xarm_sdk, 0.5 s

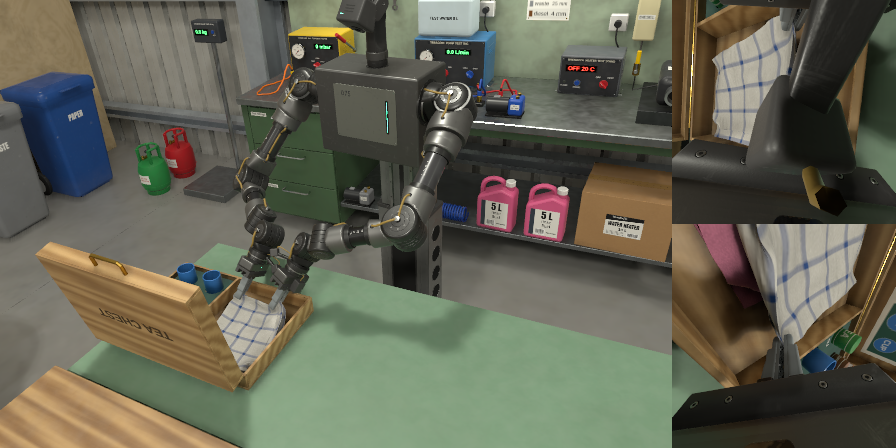R 576 -205 61, 60 -21 -78, 80 21 56, 3. L 559 -79 60, 52 -34 -78, -83 2 -56, 4. Base. Camera 1428 887 1102, -66 -53 -52, -58 81 -9
right.set_servo_cartesian([575.6, -205.0, 60.8, 144.2, 16.9, 92.9])
right.set_gripper_position(23)
left.set_servo_cartesian([559.2, -79.1, 60.1, -144.5, -15.6, -102.3])
left.set_gripper_position(28)
base.move(0.0, 0.0, 0.0)

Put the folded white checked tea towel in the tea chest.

right.set_servo_cartesian([564.8, -206.9, 53.4, 144.7, 16.8, 93.5])
right.set_gripper_position(0)
left.set_servo_cartesian([549.5, -81.1, 52.3, -145.8, -14.8, -100.3])
left.set_gripper_position(0)
